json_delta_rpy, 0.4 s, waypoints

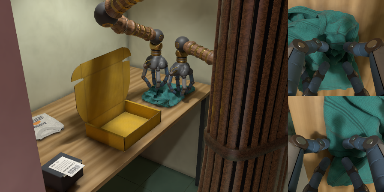R 531 -94 48, 0 0 -100, 96 -29 0, 45, tips 0 -33 179, 33 0 179, 0 32 179, -33 0 179. L 613 24 84, 0 1 -100, 29 96 0, 51, tips 0 35 179, 35 0 179, 0 -35 179, -35 0 179. Base. Camera -875 864 829, 80 -41 -43, -46 -89 -1

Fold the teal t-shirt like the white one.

{"right": {"position": {"x": -0.4, "y": -0.5, "z": -23.3}, "rotation": {"roll": 0.1, "pitch": -0.1, "yaw": 0.0}, "index": {"index_x": -0.1, "index_y": 0.0, "index_z": 0.0}, "middle": {"middle_x": 0.0, "middle_y": 0.3, "middle_z": 0.1}, "ring": {"ring_x": 0.1, "ring_y": 0.0, "ring_z": 0.0}}, "left": {"position": {"x": -1.7, "y": 0.3, "z": -51.0}, "rotation": {"roll": -0.5, "pitch": 0.2, "yaw": 0.0}, "thumb": {"thumb_x": 0.0, "thumb_y": 0.0, "thumb_z": -0.1}, "index": {"index_x": 0.1, "index_y": 0.0, "index_z": 0.0}, "middle": {"middle_x": 0.0, "middle_y": -0.1, "middle_z": 0.0}, "ring": {"ring_x": -0.1, "ring_y": 0.0, "ring_z": 0.0}}}
